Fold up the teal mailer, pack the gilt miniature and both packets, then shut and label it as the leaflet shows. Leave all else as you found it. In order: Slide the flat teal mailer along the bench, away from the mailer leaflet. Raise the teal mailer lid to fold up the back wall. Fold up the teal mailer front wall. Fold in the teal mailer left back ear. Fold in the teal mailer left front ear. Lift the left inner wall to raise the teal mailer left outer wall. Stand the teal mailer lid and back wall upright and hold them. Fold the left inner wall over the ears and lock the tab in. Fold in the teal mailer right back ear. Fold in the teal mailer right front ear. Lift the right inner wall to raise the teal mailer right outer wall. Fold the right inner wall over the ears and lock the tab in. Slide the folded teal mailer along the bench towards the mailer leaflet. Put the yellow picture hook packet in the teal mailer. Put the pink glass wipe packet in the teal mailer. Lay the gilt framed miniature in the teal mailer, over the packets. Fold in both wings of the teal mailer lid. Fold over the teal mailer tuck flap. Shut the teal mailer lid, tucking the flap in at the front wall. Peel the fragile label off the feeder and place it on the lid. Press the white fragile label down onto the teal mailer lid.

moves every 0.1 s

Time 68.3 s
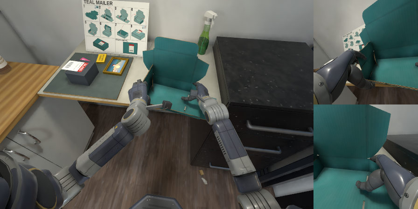C552 R538642374450572549545473585062t524512624i520591625m504587625r488583622l473587610e573632253 L489628356515584552527548416083t515501624i522405625m504403625r487405622l472404607e430632266 E508552

L510500488499498499500i497497500m508519499
L509500489500498499500m507519498
L509500488500498500500m507519498
L509500488500498500500
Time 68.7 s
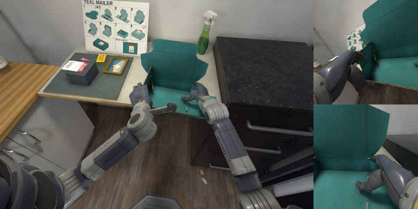C552 R538642374450572548545474585063t523511624i520591625m504587625r488583622l473587610e574632254 L490628353512584553532547418082t515501624i522405626m505404625r487405622l472404607e433633266 E508552

L508500489500497499500i496496499m506518498
L507500493
Li495496498
hold
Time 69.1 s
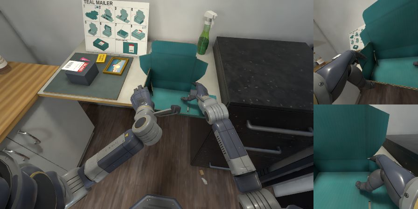C552 R538642374450572548545473585063t524511624i521591625m504587625r488583622l473587610e574632254 L491628350509584554537547420081t515501624i522406626m505405625r487405622l472404607e435633266 E508552

Lm505517498
Li494495498
L501497498i494494498
L496493498e495499499
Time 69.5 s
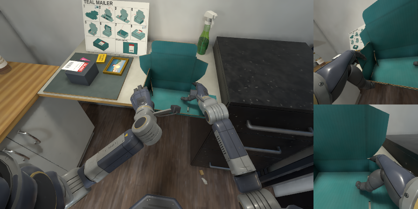C552 R538642374450572548545473585063t524511624i521590625m504587625r488583622l473587610e573632254 L490628350509584553537547420080t515502624i521407625m505406625r487405622l472404607e434633266 E508552

L493487497m505516498
L492483496i495492498
L490481497m504512498
L489479498i495489498m504510498
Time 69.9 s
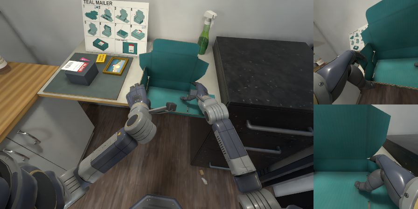C552 R537641374449571548544473586064t528510624i521589625m504587625r488583622l473587610e573632254 L487622348510585552536546419077t515502624i521410626m506410626r487405622l472404607e432633266 E508552

L489480500i495487498m503508499
L489480500m503507498
L491484500i495485497m503505499
L495491500m504503498
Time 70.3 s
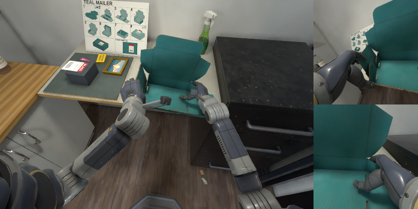C552 R537641374449571549545474585063t533510623i521589625m504587625r488583622l473587610e573632254 L483616349511585552535546418077t515501624i521408626m505412625r487405622l472404607e431631269 E508552

Li495486496m504501499
Li494486496m504501499
Li494486495m503500499
Li494487496m503500499
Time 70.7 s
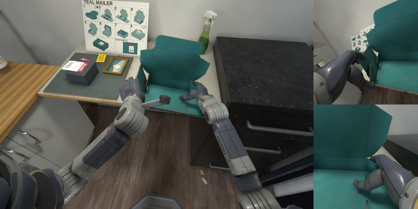C552 R537641374449571549545473585063t533510623i521589625m504587625r488583622l473587610e573632254 L483615349511585552535546418080t515501624i522405626m505409625r487405622l472404607e431631269 E508552

L497501499501499499500m503500500
L494507500500499496500m504500500e499504485
L493510501500500495500i494490497m504500500
L493512500499500494500m504500500
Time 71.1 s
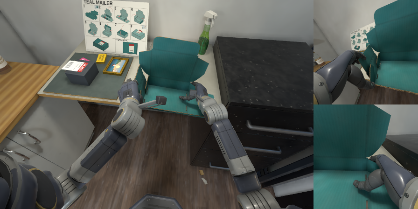C552 R537642374450571549545473585063t532510624i521589625m504587625r488583622l473587610e573632253 L481618349516584551537543418082t515501624i521402625m505407625r487405622l472404607e431633263 E508552

L493512500499500494500i494491497
L494512500499500494500i494492497m503500499r500499500
L495509499501502497500t500503500i493490497m504496499r500496500l500497499e505503475
L496505497503506501500e489498483
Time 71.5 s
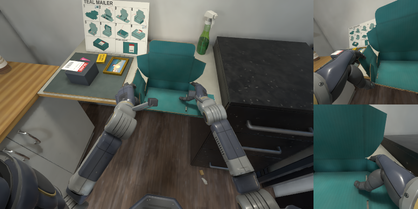C552 R537642374451572549545472585063t529510624i521589625m504587625r488583622l473587610e573632253 L479623349523583550539539417085t515502624i521399624m504404625r487403622l472403606e434635251 E508552

L496503496504509503500t500502500i494493498m504498500r500499500l500498499e472493492
L495504496504511505500t500504500i494492497m504496500r500497500l500497498
L494505496505513506500t500502500i494494498m504497501r500498500l500499499
L493504496505514506500t500506499i495492497m504492501r500494500l500496498
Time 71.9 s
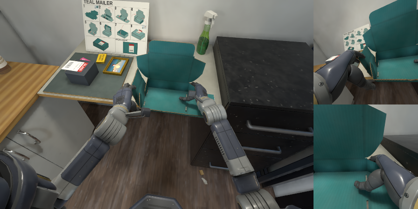C552 R537642374451572549545472585063t529510624i521589625m504587625r488583622l473587610e573632253 L477625347526582551522547414095t515507624i520395624m505399625r487400622l472400604e418630249 E508552

L493504496504514505500
L495503497503509503500i496496498m503495500
Li497501500
Li497504501m503499500
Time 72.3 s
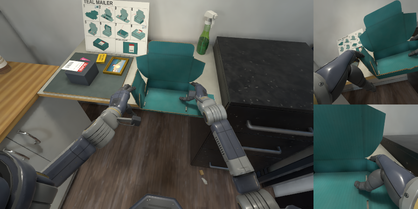C552 R537642374451572549545472585063t528510624i521589625m504587625r488583622l473587610e573632253 L475627346530581550507551414096t515511623i519391622m505393625r487395622l472397603e406623247 E508552

Li498506502m503500500
Li498507502m502501500
Li499508502
Li499509502m502501499
Li499508502
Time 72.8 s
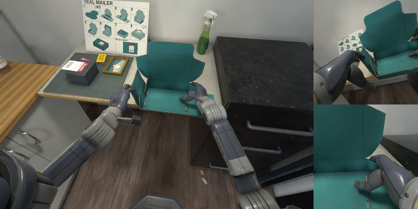C552 R537642374451572549545472585063t528510624i521589625m504587625r488583622l473587610e573632253 L475627346530581551508551414096t515511623i520399625m505394625r487395622l472397603e406623247 E508552

L501499498i499508502
Li499507502m501501500
Li500507501
Li500505501
